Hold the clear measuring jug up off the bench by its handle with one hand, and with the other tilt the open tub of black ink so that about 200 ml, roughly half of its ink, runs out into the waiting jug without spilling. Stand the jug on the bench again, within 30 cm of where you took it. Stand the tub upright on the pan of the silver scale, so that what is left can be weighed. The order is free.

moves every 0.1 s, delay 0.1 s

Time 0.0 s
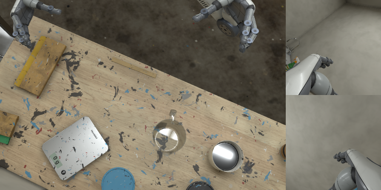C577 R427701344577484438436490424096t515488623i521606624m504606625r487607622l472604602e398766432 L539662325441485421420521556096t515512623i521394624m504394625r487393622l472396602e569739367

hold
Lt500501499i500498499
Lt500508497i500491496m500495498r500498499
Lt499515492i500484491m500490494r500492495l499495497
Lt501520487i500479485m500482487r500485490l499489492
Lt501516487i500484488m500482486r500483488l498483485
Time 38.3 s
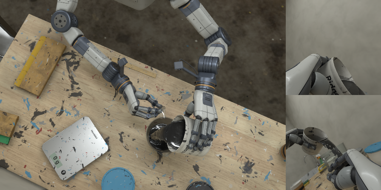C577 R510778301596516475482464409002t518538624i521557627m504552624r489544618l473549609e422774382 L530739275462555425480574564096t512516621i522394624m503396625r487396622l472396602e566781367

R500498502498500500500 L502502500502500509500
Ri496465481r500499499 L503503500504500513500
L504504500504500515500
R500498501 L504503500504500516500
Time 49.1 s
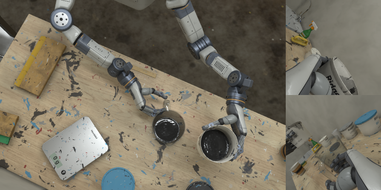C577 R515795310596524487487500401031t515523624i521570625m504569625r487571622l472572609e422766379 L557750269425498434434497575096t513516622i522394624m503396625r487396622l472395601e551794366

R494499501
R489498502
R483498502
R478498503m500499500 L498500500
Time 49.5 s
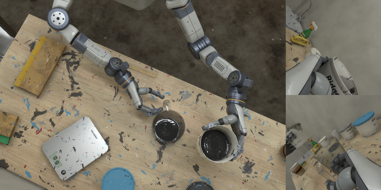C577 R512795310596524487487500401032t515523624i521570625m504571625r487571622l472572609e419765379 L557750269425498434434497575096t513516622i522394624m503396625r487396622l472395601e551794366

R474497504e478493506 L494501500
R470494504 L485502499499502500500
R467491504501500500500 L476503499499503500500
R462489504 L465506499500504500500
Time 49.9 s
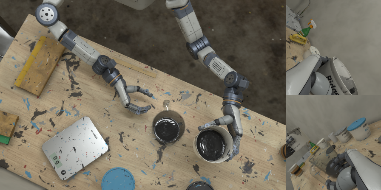C577 R499793311596524487486500401031t515523624i521570625m504570625r487571622l472572609e409763382 L552751269423498436436497577096t513516622i522394624m503396625r487396622l472395601e550795366

R459487505500500500500 L456508499500505500500t502444503r501507501
R458486505 L452508499500506500500
R457485505 L450508499500507500500
R456485505 L450508498500507500500
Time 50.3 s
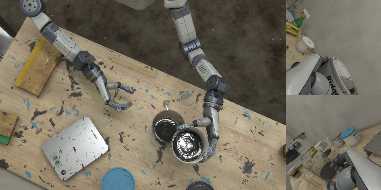C577 R481787313596525487486501401031t515523624i521570625m504570625r487571622l472572609e396761390 L533755268419498442442497581096t512516621i522394624m503396625r487396622l472395601e543799367

R457485505 L450508498500507500500
R456485505 L449509499500507500500
R458486505 L450509499499506500500
R462487504 L449510499500506500500
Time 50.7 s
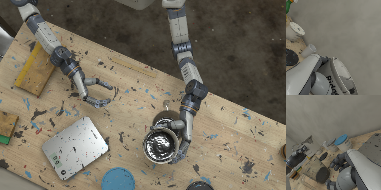C577 R462781315596525487486501401031t515523624i521570625m504570625r487571622l472572609e385764401 L511759267413498451451497587096t511516621i522394624m503396625r487396622l472395601e534802366

R469489503 L450511500500507500500
R479492502 L451512501500507500500
R487495502 L452514502500506500500
R494498501 L451515503500506501500e484503503
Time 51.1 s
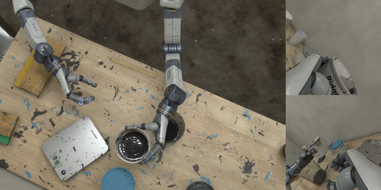C577 R450777316596524487486501401031t515523624i521570625m504570625r487571622l472572609e381766408 L488764267409498459459497591096t511516621i522394624m503396625r487396622l472395601e525803366

L451515504500506501500e492501501
L452515504500507500500e498499498
L452516504500507500500e496497496
L452516504500506500500t504445503r500508502e494496494
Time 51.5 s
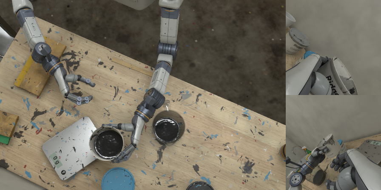C577 R449777316596524487486501401031t515523624i521570625m504570625r487571622l472572609e380766409 L467771269405498469469498595096t511516621i522394624m503396625r487396622l472395601e520804366

L453515504500506500500e491494493
L455516503500506500500e493492491
L461517503500505500500e495492490
L470521502500504500500
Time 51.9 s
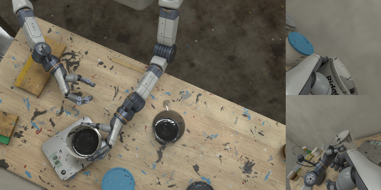C577 R449777316596524487486501401031t515523624i521570625m504570625r487571622l472572609e380766409 L446779270403498477477498597096t512516621i521394624m503396625r487396622l472395601e517801363

L480522501500503500500
L489523501
L496522501
L499520500
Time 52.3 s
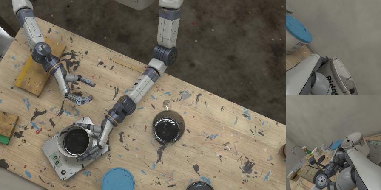C577 R449777316596524487486501401031t515523624i521570625m504570625r487571622l472572609e380766409 L438789271402498481481498598096t512516621i521394624m503396625r487396622l472395601e517798360

L501516499
L501511500
L501507500
L500503500
